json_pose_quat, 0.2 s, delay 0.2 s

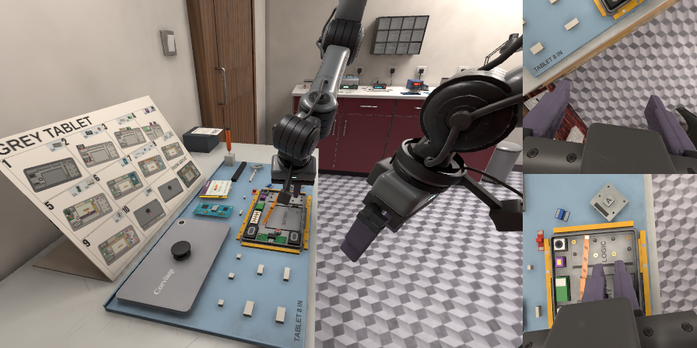R 223 -26 63, -1 -50 -87, -100 3 0, 13. L 110 213 138, 18 -21 -96, -77 -64 0, 94. Base. Camera 254 511 395, 7 -88 -47, -100 -8 -1
{"right": {"position": [0.223, -0.026, 0.063], "rotation": [0.185, 0.672, -0.694, 0.181], "gripper": 0.013}, "left": {"position": [0.110, 0.213, 0.138], "rotation": [0.060, 0.896, -0.421, 0.127], "gripper": 0.094}, "base": [0.000, 0.000, 0.000]}

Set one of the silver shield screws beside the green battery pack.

{"right": {"position": [0.223, -0.026, 0.057], "rotation": [0.162, 0.674, -0.703, 0.156], "gripper": 0.016}}
